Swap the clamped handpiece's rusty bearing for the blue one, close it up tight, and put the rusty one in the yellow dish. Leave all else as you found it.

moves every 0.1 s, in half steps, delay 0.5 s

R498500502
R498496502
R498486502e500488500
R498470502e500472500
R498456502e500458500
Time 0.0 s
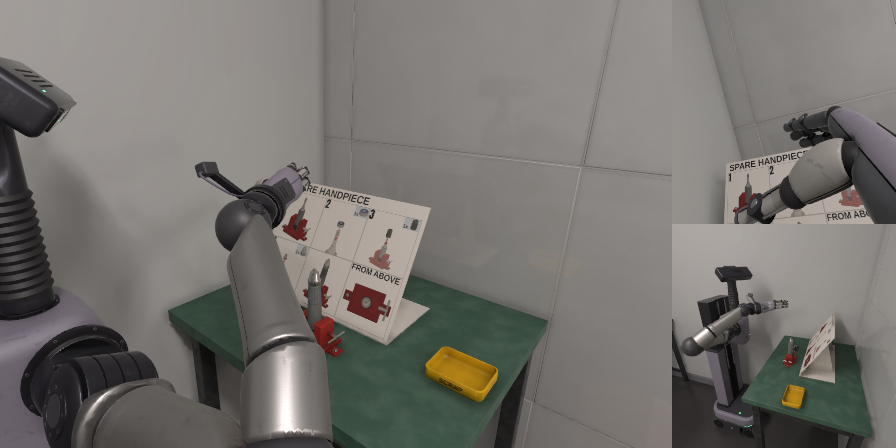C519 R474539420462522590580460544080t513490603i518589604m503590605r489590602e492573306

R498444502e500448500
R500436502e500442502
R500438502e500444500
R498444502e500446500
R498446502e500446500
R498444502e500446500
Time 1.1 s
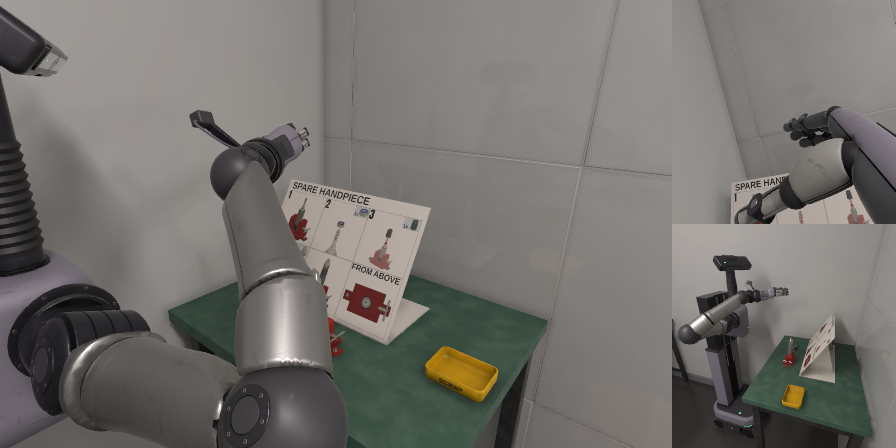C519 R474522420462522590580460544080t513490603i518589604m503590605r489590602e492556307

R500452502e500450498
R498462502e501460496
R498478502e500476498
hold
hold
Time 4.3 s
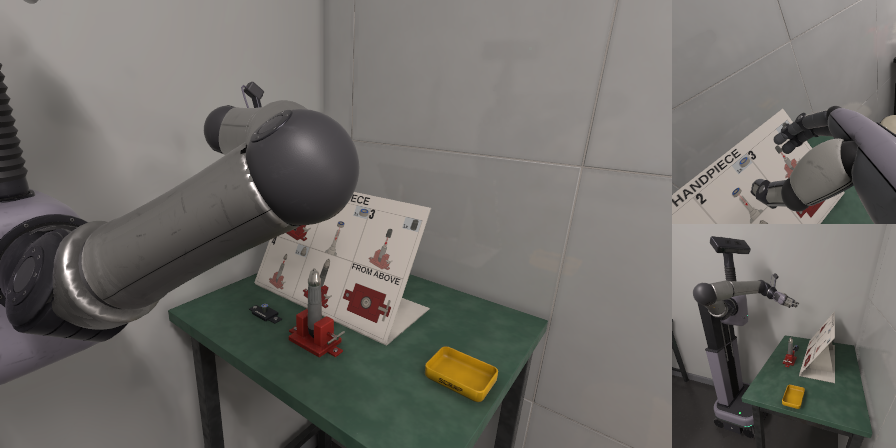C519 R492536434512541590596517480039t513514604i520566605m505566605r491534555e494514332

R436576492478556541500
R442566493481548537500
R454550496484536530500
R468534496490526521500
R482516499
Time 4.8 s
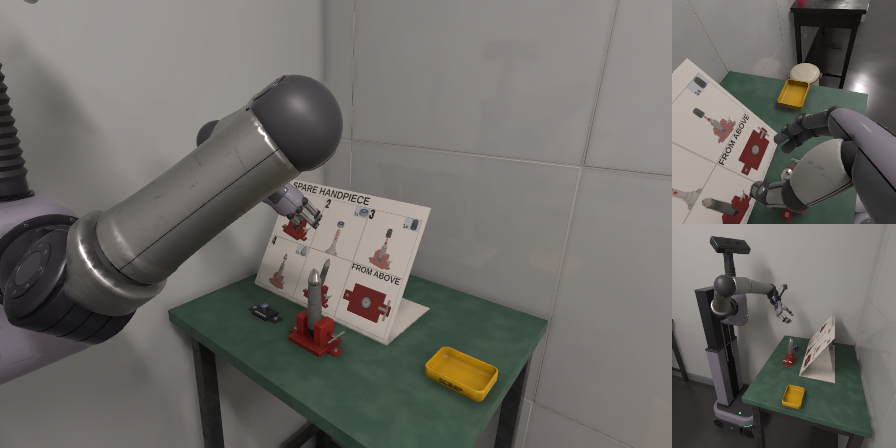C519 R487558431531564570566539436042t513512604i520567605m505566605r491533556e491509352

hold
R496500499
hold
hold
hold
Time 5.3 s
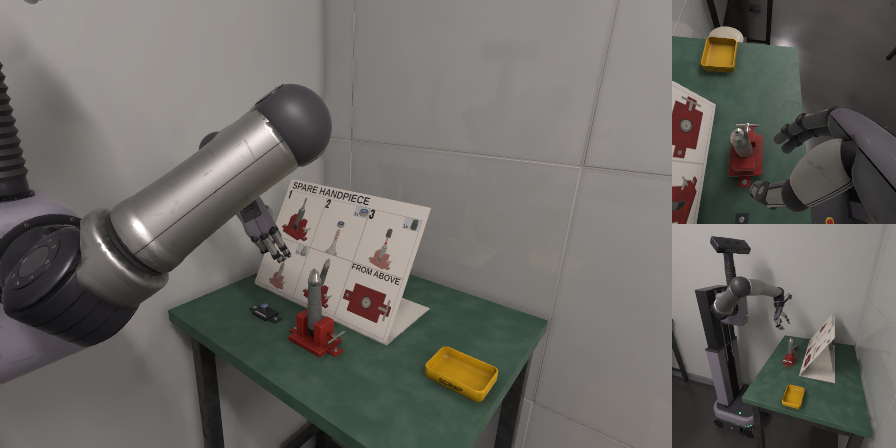C519 R476572428532581549529541413042t513512604i520567605m505566605r491534556e489511367

hold
R496498501
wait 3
R506500501497512508500t500502500i500498500m500498500
R514502503491524515500t500505500r500500499
R527506507485542526500t501514498i500493499m500493498r500500498
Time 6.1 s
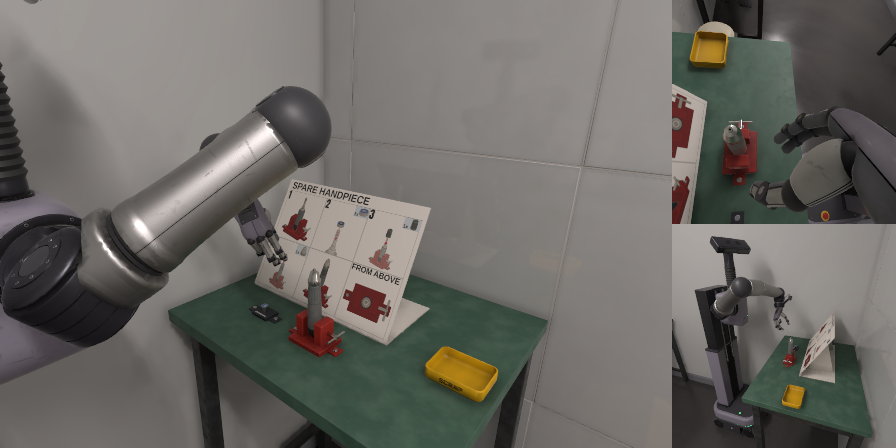C519 R475573428532582548527541413042t513512604i520567605m505566605r491534556e489511368

R539508509479556535500t500505500i500497500m500497500r500500499
R547508511476568540500t500497500i501500500m500501500r500500501
R551510511476574544500i500502500m500503501r500500501e505530529
R551512511476574544500i500502500e504534531
R549512511478576545500
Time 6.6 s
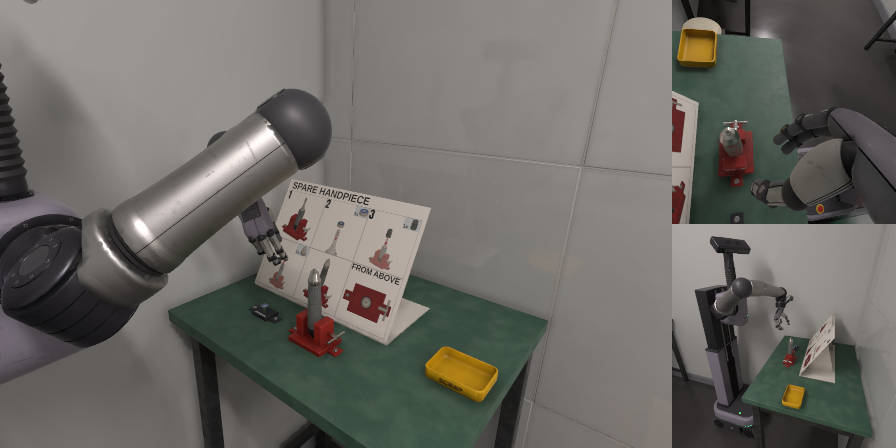C519 R477574428531586540512538408034t513517604i520564605m505564605r491534555e489513369

R543516508481580539500
R538520505486584532500
R524528502492588519500
R510532500496590509500e531534463
R500536500500588502500e532522449
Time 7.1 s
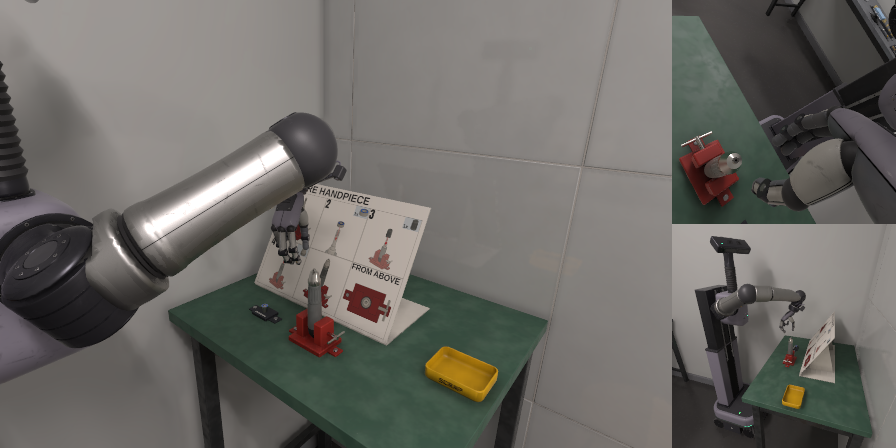C519 R486576430516598512458518411037t513515604i520564605m505564605r491534555e491519374

R498538500500584500500
R496536499500576500500
R496532499500566500500
R496524499500552500500
R498518500502536500500
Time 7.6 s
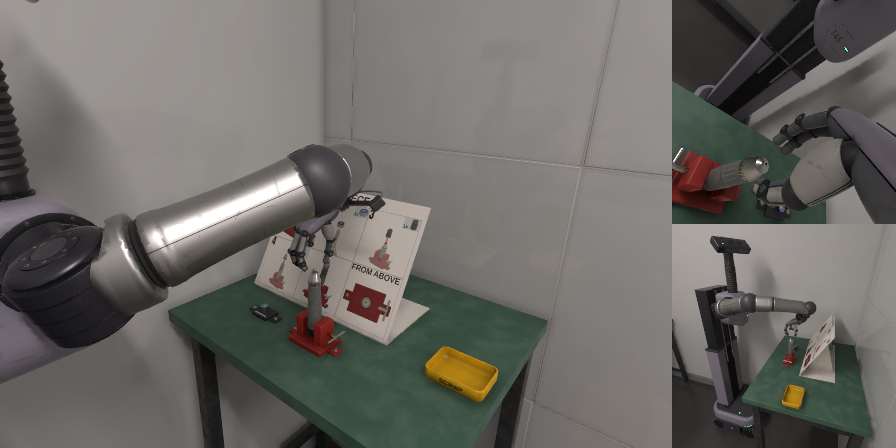C519 R492582430500600500410500456037t513514604i520564605m505564605r491534555e495528374

R498508502502520500500
hold
hold
hold
R496500497t500504500i500496500m500496500
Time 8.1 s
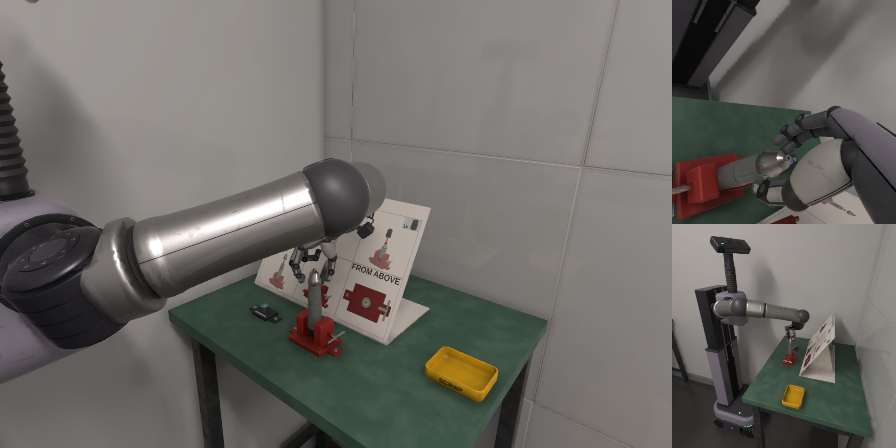C519 R492590430500600499400500506037t513514604i520564605m505564605r491534555e500531363

R496502497t500505500i500495500m500495500
Ri500495500m500495500
R498500500500496500500t500504500i500495500m500495500
R498498502500474500500t500503500i500495500m500495500
R497498504500448500500t500503500i500495500m500495500
R495498503500424498500t500503500i500495500m500495500
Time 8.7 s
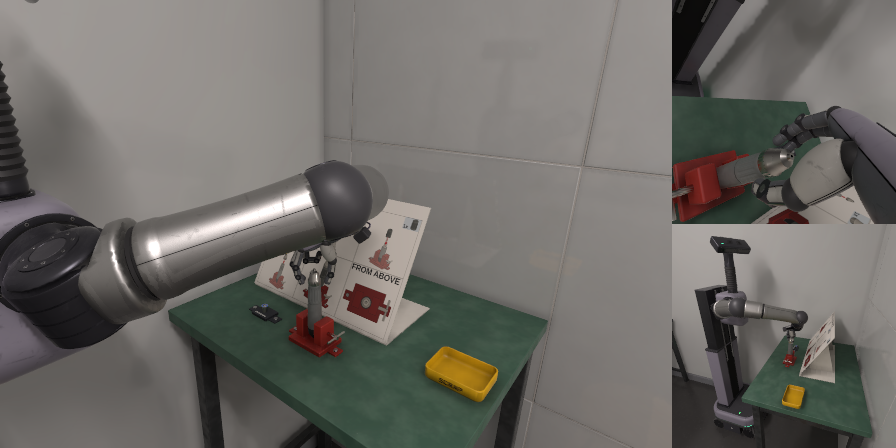C519 R492590430500600500401500512036t513515604i520563605m505564605r491534555e500531361

R495500503498414498500t500503500i500495500m500495500
R496498501498406500500i500498499m500499499
R498500500498402500500t500509498i499495498m500497498r500501498
R498500500500394500500t501515496i499492497m500495497r500500497
R496498499500390500500t500510497i499493498m500496498
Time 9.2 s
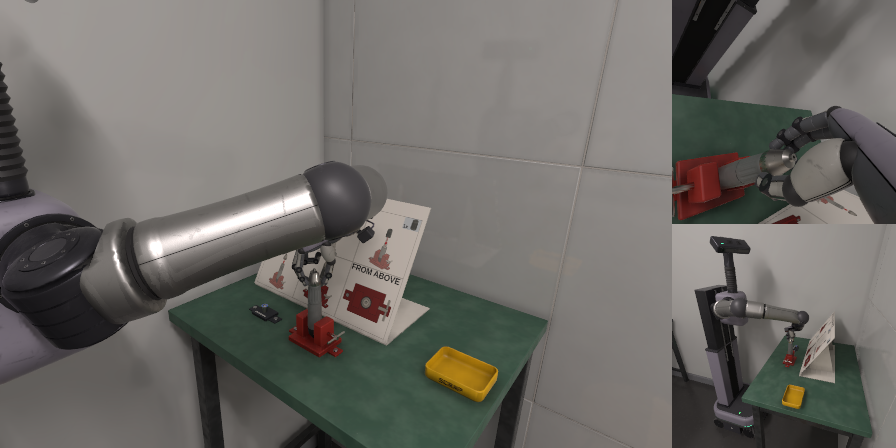C519 R492591430499600500400499498022t513521604i520555605m505556605r491534555e500532364

R496498499500384500500r500500498e464472540
R498498498500380500500r500500498e455444534
R500498498500376500500r500500498e453430524
R500496498500376500500t501509498r500500498e458428509
R502498500500376500500t501508498m500497499r500500498
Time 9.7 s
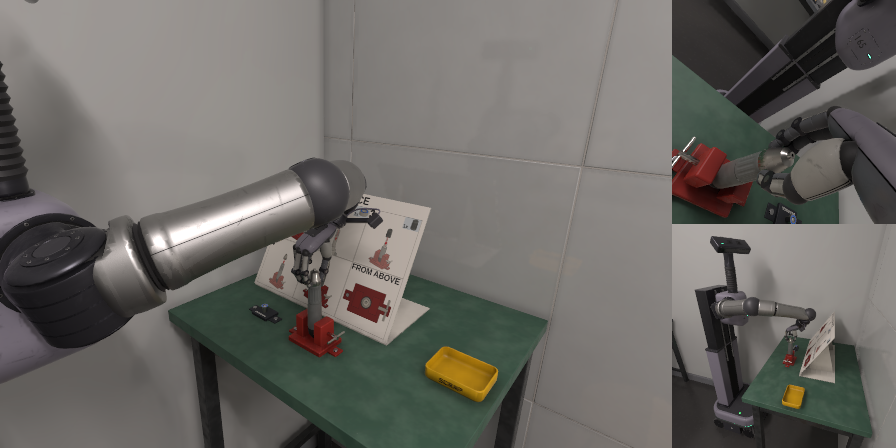C519 R492591431500600500426500433018t513524604i520555605m505553605r491534554e494533378

R502498500500376500500t501510498i499492498m500496499r500501498
R502498500500376500500t502512496m500495498r500501498
R500498502500376500500t502514496i499491497m500494498r500501498
R500498502500376500500
R500498502500376500500t503516495i498490497m500493498r500501499
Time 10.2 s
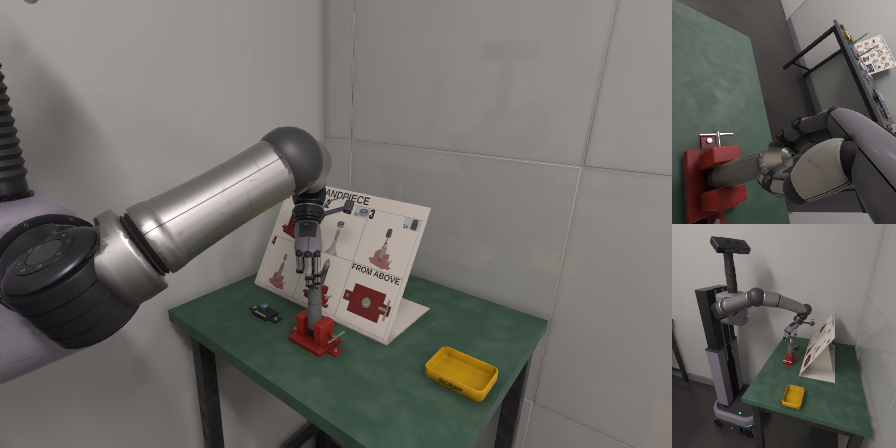C519 R492591430500600500508500400017t513524604i520555605m505553604r491534551e485522385

R500498502502376500500r500501499
R497498504502376500500
R497498504500376500500
R495498503500374500500
R495498503500374500500
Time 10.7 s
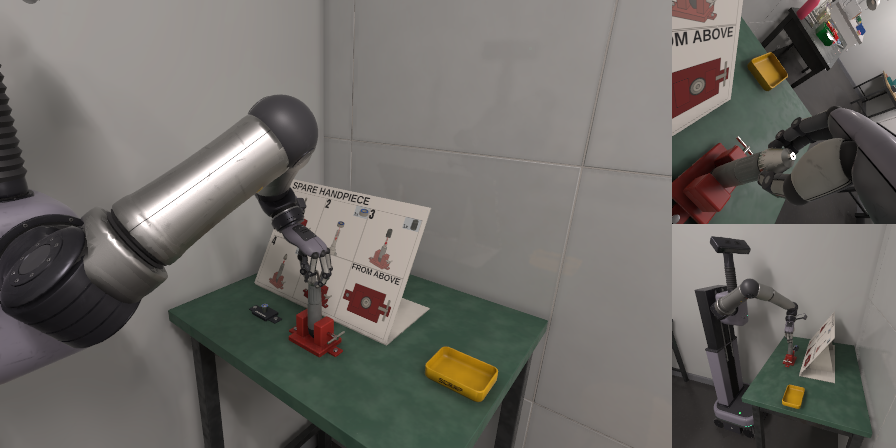C519 R492591430500600499586500448017t512523604i520554605m505552605r491535548e485513377

R495498503500376500500
R496498501500384500500
R494498501500392500500e512518437
R494498501502416500500e501502464
R494498501502450500500
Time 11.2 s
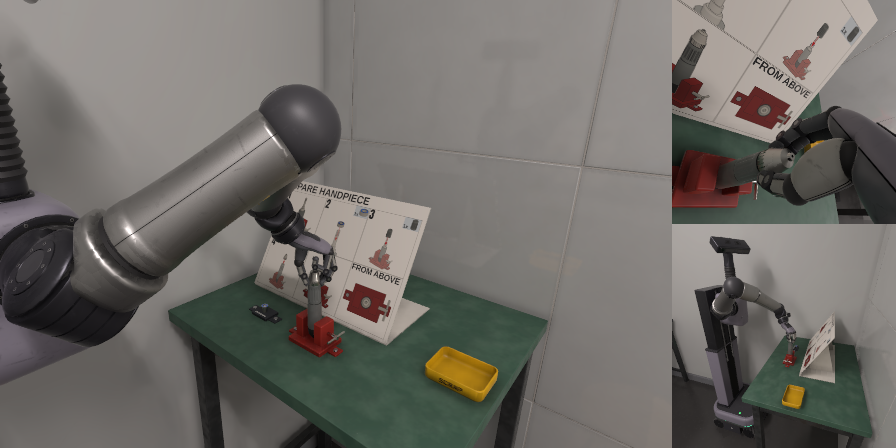C519 R492591430500600500592500540017t513523604i519554605m506552605r491536547e492511357

hold
hold
hold
hold
Rt501508498i500495499m500497499
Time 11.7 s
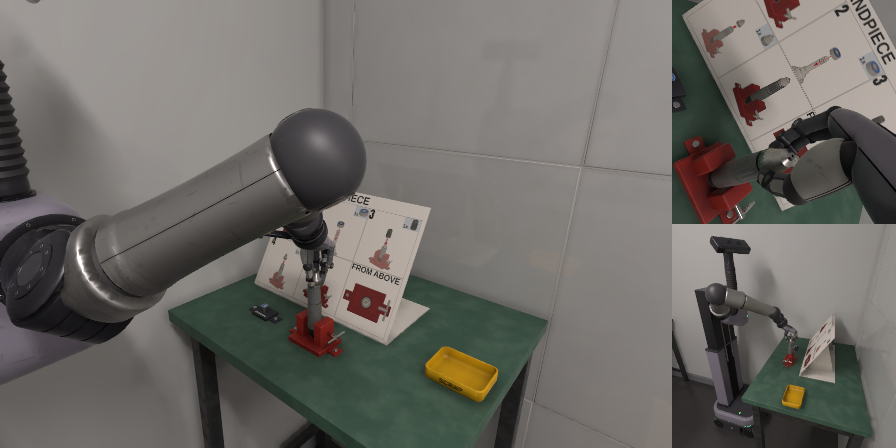C519 R493591430500600499531500595017t513523604i519554605m506552605r491536547e496516341

Rt499500500i500499500m500499500
Rt500498500i500502500m500502500
R494498499498508500500t500497500i499503500m500503500
R494500499498538502500t501497500i500504500m500504500e500498512
R496500499498572502500t501494500i500506500m500508500r500499502
R498500502500600500500t500496500m500508499r500499504
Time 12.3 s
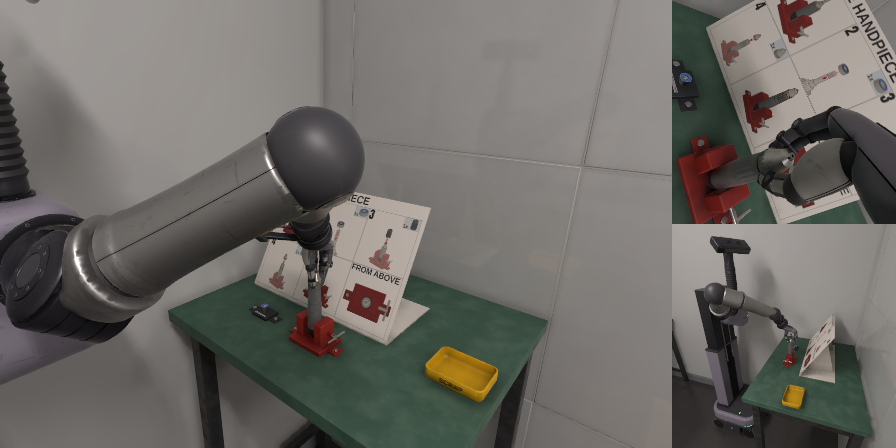C519 R493591430500600500521499598017t513523604i519554605m506552605r491536547e496515340

R500498502500618498500r500499505
R500498502500630498500m500502500r500499505
R500498502500636498500r500499504
R498496502500638498500r500499503
R496498501500638498500m500499500r500500502
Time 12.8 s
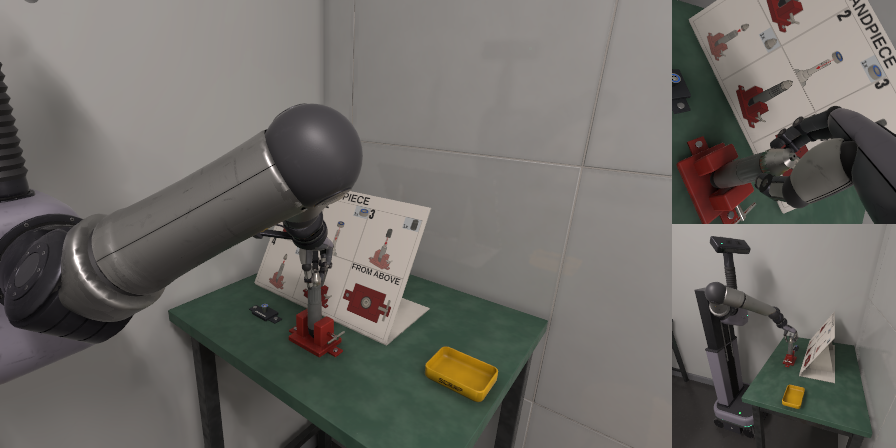C519 R492591430499600499540501592027t513519604i519559606m506558606r491536547e496514342

R496498501498638498500
R496500501498638498500
R496498501498636500500
R496498499500636500500
R496498499500636500500
